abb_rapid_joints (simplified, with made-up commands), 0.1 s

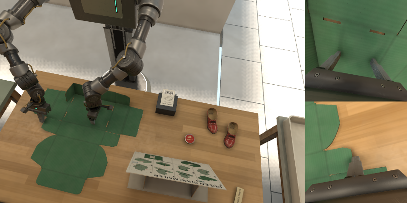R joints 81 27 -124 75 -36 -21 -38, 654 -280 26, 44 -4 -90, -7 -100 1, 0. L joints 76 -3 -113 55 -57 5 58, 563 14 16, -1 -13 -99, 100 -6 0, 90. Torso joints 800. Base. Camera 1002 376 1144, -47 -3 -88, -16 99 5
T_ROB_R: MoveAbsJ [80.6,26.6,-123.6,75.1,-36.3,-20.7,-37.6], v10, fine, tool0;
T_ROB_R: g_MoveTo 0.0;
T_ROB_L: MoveAbsJ [75.8,-2.7,-113.4,54.9,-57.2,5.0,57.7], v10, fine, tool0;
T_ROB_L: g_MoveTo 90.1;
Set_torso [800.4];
Set_base [0.0,0.0,0.0];

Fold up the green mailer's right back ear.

T_ROB_R: MoveAbsJ [83.7,26.2,-121.7,78.2,-40.7,-20.5,-35.0], v200, fine, tool0;
T_ROB_R: g_MoveTo 5.0;
T_ROB_L: MoveAbsJ [74.6,-3.2,-114.1,52.6,-55.9,5.7,56.4], v100, fine, tool0;
Set_torso [799.4];
